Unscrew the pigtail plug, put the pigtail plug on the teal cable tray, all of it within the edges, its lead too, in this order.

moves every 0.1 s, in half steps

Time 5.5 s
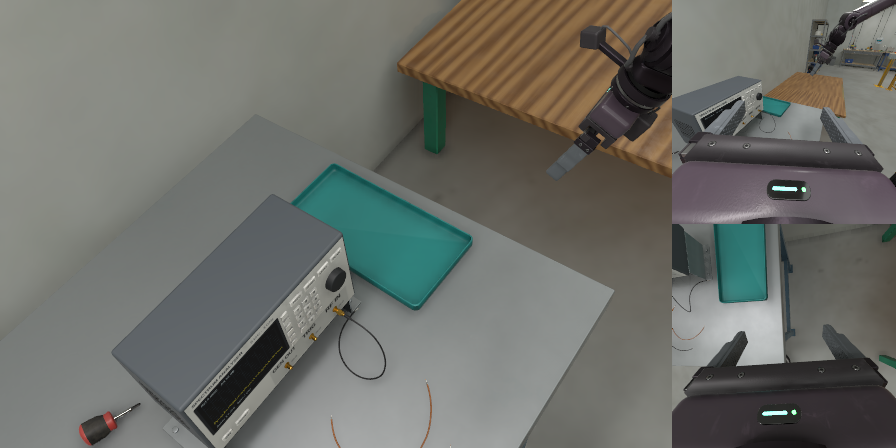C551 R562673411459590514559514579110e651573375 L478650284528507596596505472110e518628164

R501498498 L501498498
B500505500
B500517500
L500500493 B500531500
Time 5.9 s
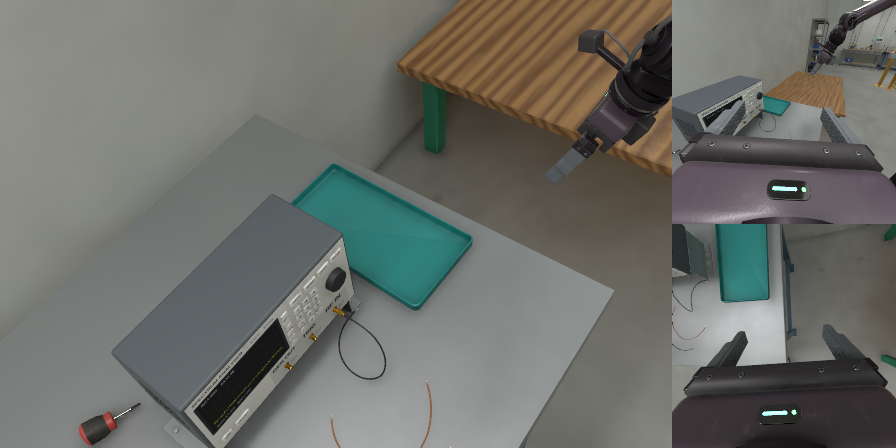C551 R561674408459590514559515579110e650573372 L477649281528508596596505472110e516628161

B500542500
B500545500
B500541500
B500530500
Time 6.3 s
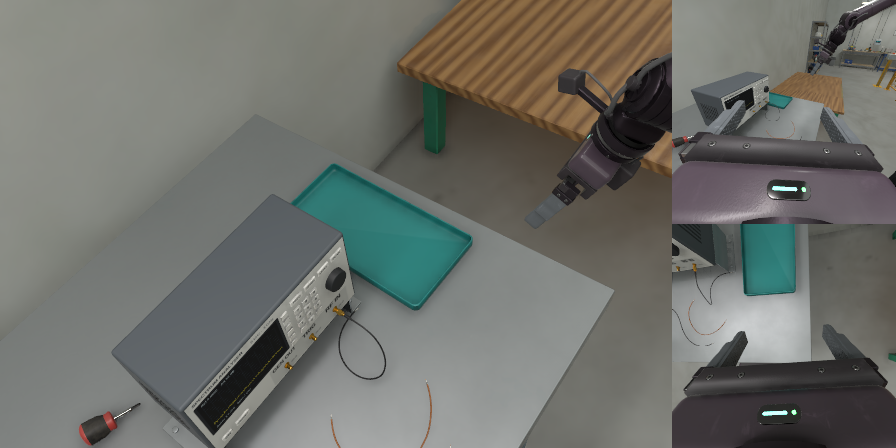C551 R550672388459590515559514579110e641573356 L466650261528506596596504472110e507628145

B500514500
hold
hold
R505502503
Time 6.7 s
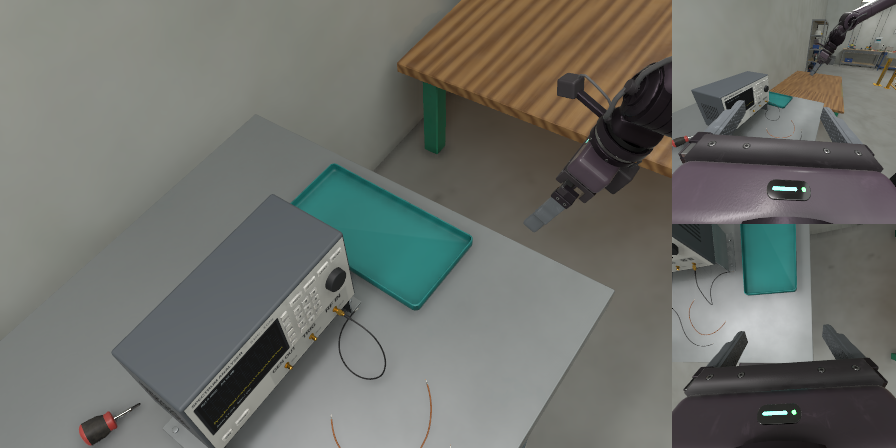C551 R551674390459590514559515579110e639573353 L467649263528507596596505472110e506628142

hold
hold
hold
hold
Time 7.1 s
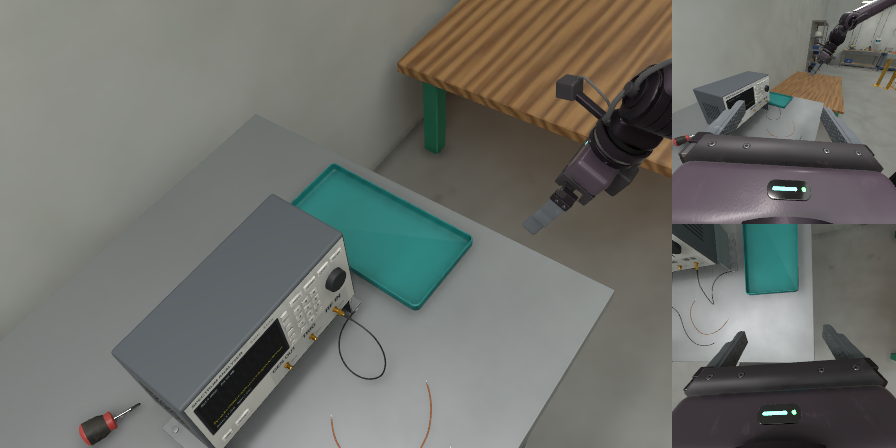C551 R550673388459590514559514579110e639573353 L466650261528507596596504472110e506628142

hold
L505498503
L503498499
R493502493503500502500
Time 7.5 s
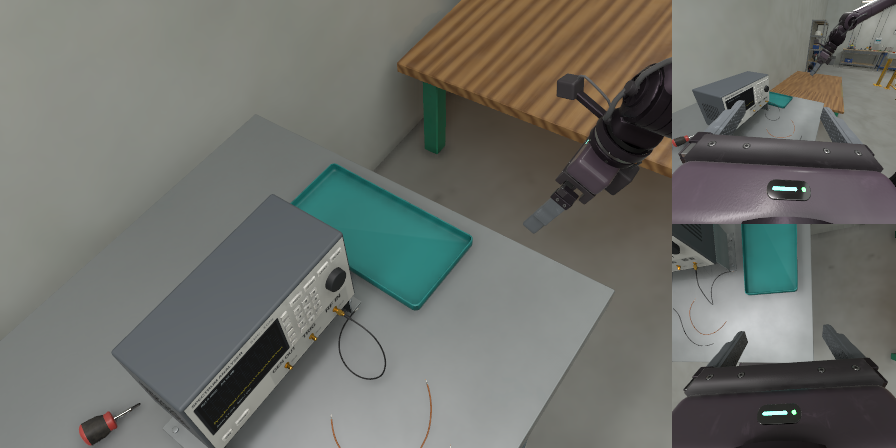C551 R550673389459590515559514579110e639573353 L466650262528507596596505472110e506628142

R482506488507500507491
R463512480515502514500
R447518472520504520484
R437520468522502524500
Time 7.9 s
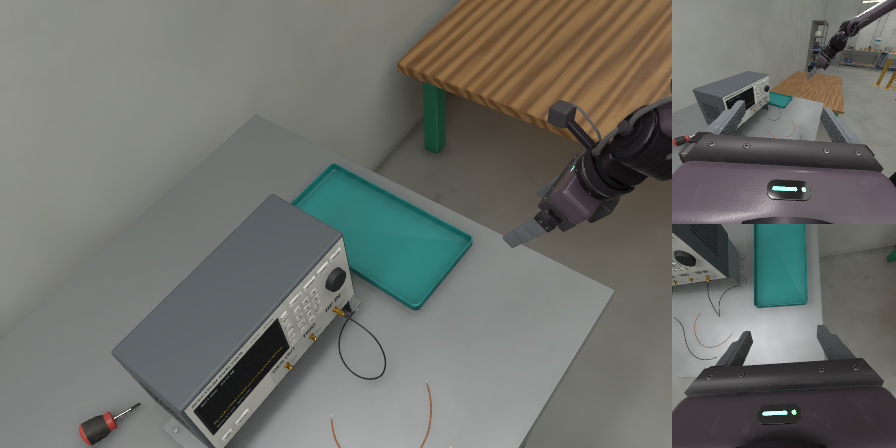C551 R541677384449582525559512580094e639577355 L466650262528507596596505472110e506628142

R434522466526502526492
R432522465526504526500
R432522465526504526493
R433520463526504526500
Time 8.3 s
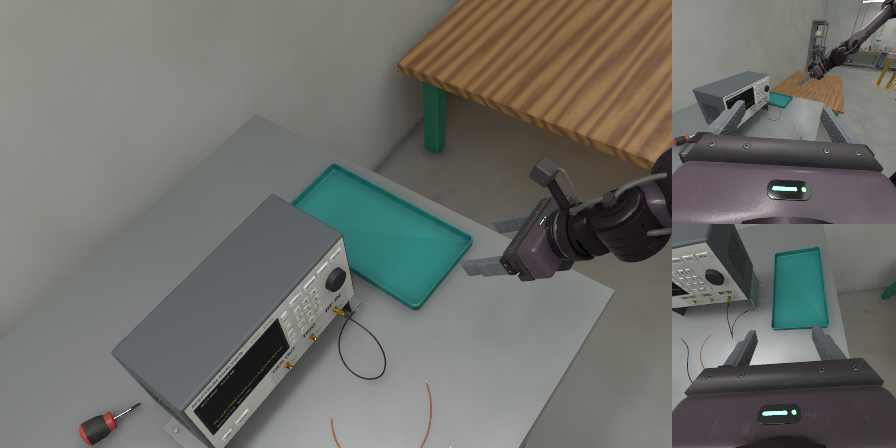C551 R525682376435564541559508580079e632588365 L466650262528507596596505472110e506628142

R439520465526504526493
R438522467526504526500
R438522467526504526493
R438522464526504526500
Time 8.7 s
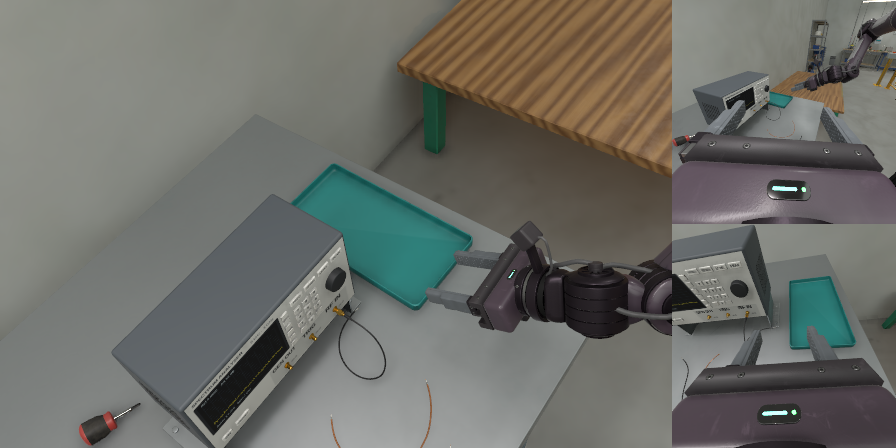C551 R511687369426542552560506580065e617616373 L466650262528507596596505472110e506628142

R436520463527504528492
R434518462527504528500
R437518461527504528495e431628441
R443516463527504525500e452612428
